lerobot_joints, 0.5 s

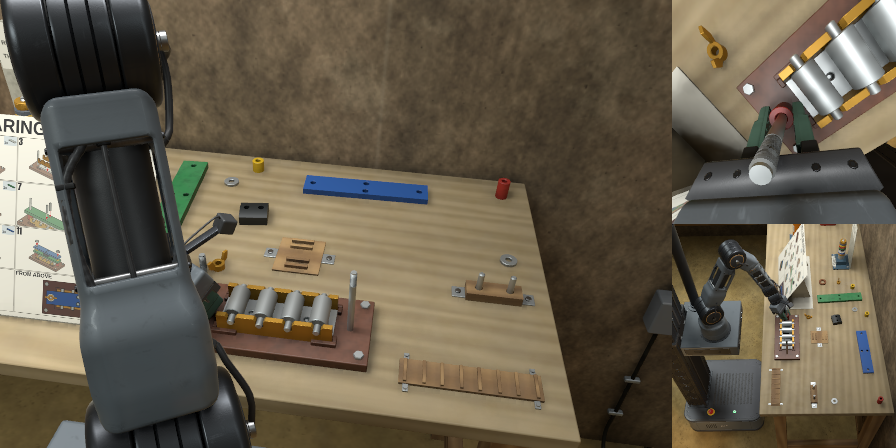R joints -29 25 134 -76 25 -50, 418 109 895, 40 -24 -88, -51 -86 0, 23. Torso joints 526. Base. Camera -189 -148 1522, 80 8 -60, 13 -99 3
{"j1.pos": -28.6, "j2.pos": 24.7, "j3.pos": 133.6, "j4.pos": -75.6, "j5.pos": 24.8, "j6.pos": -49.9, "grip.pos": 25, "t1.pos": 526.5, "forward.pos": 0.0, "left.pos": 0.0, "turn_left.pos": 0.0}

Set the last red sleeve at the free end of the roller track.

{"j1.pos": -28.7, "j2.pos": 25.5, "j3.pos": 133.4, "j4.pos": -77.2, "j5.pos": 24.5, "j6.pos": -48.0, "grip.pos": 41, "t1.pos": 526.5, "forward.pos": 0.1, "left.pos": 0.0, "turn_left.pos": 0.0}
